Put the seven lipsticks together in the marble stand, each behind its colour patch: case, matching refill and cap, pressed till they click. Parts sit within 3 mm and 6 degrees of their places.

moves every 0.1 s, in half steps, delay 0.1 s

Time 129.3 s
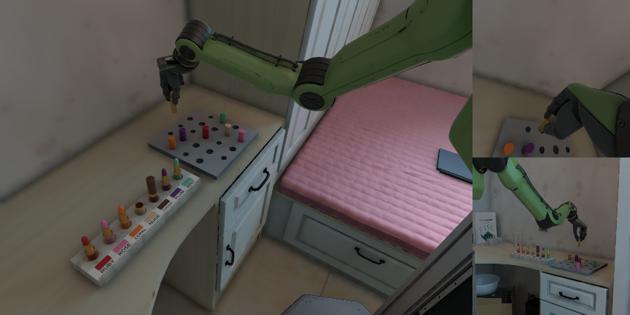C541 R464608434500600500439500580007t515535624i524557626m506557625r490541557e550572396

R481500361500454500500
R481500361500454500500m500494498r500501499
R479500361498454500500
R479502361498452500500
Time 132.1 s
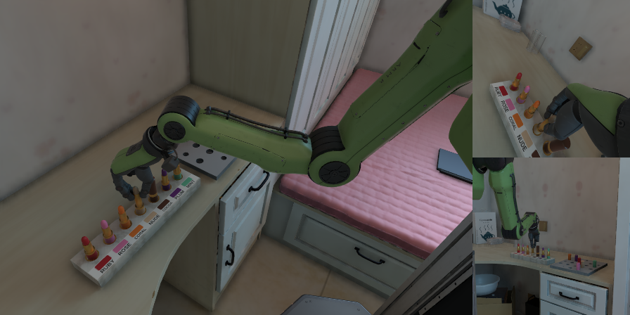C541 R455623361500600500400500506007t515535624i524557626m506557625r490543556e551585356

R500510498t501511497i498494498
R500520498t502516495i498492497m500493497
R502526498t502517494i498491497m499492497
R502524500
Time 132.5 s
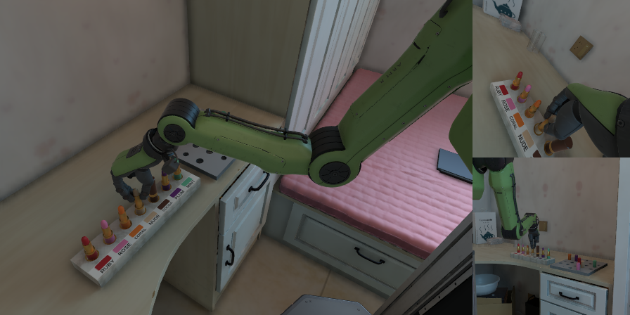C541 R455625361500600500400500505006t515535624i524557626m506557625r490543556e551585355

R502522500m499492496
R502520500i497490496
R504526498t503518493i497489496m500492496
R504530498t503521492i497488496m500491496
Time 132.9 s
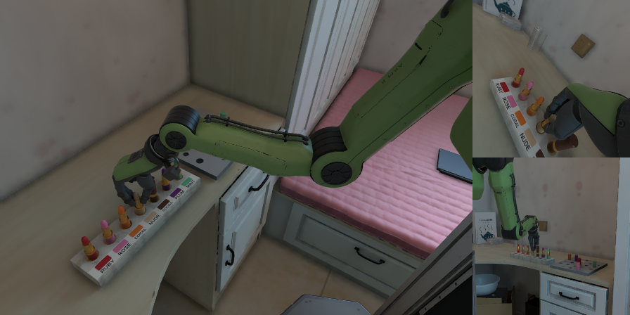C541 R455628361499600500400499506005t515536624i524557625m506556625r490543556e552586356

R506528501t503524490i497488495m500490495
hold
Rt503523491
hold
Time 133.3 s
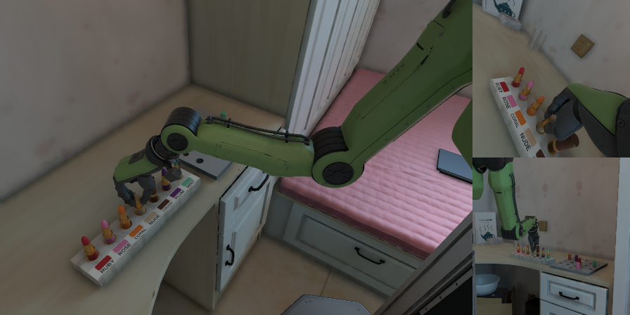C541 R455628361498600500400498506005t515536624i523557625m506556624r490543556e552586356

R506526499t502518494i499491497m500492497
R506516499t501506498i500497499m500497499
R506506499t500499500i500501500m500501500
R502504498t500498500i499502500m500502500
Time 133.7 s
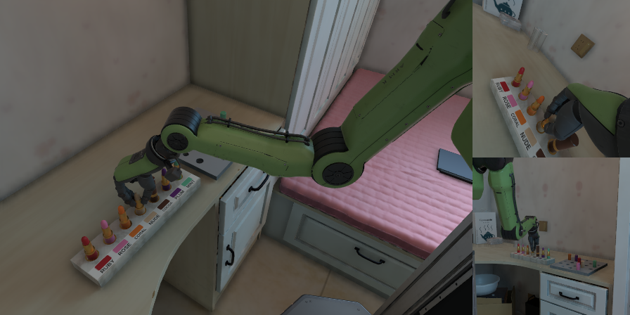C541 R455628361499600500400499506006t515536624i524557625m506556625r490543556e552586356

R502500498t500497500i499503500m500503500
R502480498t500496500i500504500m500504500
R504458502t500495500i500506500m500507500r500498504
R505444513500504500500r500499505
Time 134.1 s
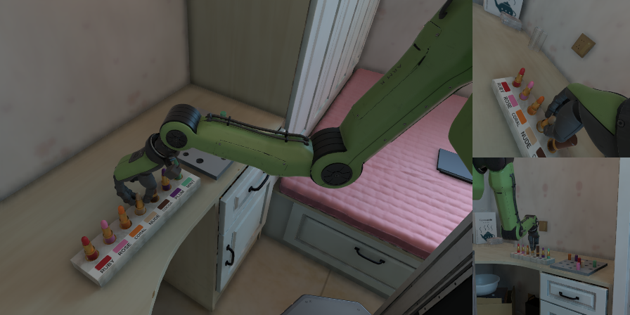C541 R456626361500600500400500505014t515532624i524561626m506560625r490543556e552586355

R511444529500510500500i500502500m500503501r500499505
R523460561500522500500r500499505
R538480593500534500500t501498501i500502500m500502501r500499505
R548494612500542500500t501498500m500502500r500499504
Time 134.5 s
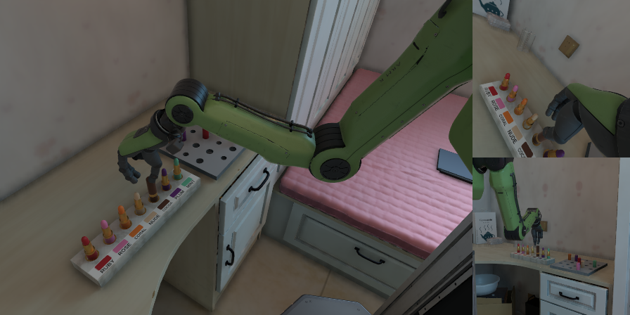C541 R459616370500600500401500516021t514529624i524565626m506565625r490541563e553586359

R549498618500544500500
R549500618500546500500
R549500620500548498500
R551500620500548498500
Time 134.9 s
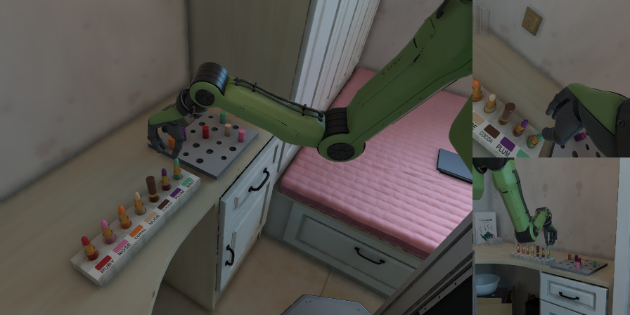C541 R469616394500600499412500547025t515527624i524567626m506567625r490540566e561587375

R551500622502550500500
R553500621502552500500
R551502620500554498500
R548510614500552500500
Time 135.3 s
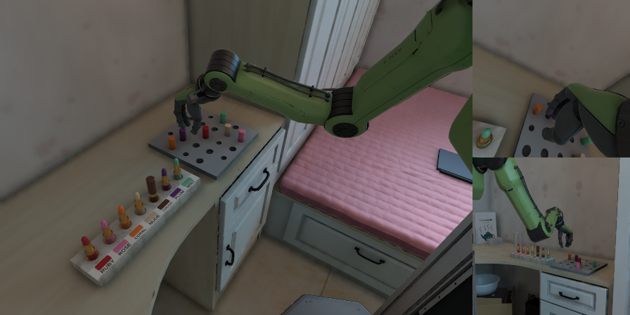C541 R479616418500600500434500575025t515527624i524567626m506567625r490540566e568583390

R543520603502546500500
R532530574502528500500
R519534542
R510524517
